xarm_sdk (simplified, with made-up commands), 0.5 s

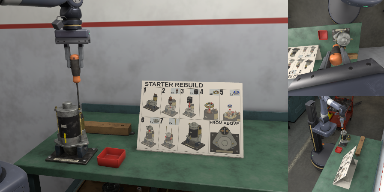R 416 -101 369, -1 0 -100, -41 91 1, 31. Camera -300 -674 495, 88 38 -27, 39 -92 -2
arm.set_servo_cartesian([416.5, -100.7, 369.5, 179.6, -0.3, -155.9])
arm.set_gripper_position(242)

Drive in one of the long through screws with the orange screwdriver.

arm.set_servo_cartesian([415.7, -97.4, 367.2, 180.6, -0.3, -224.3])
arm.set_gripper_position(174)
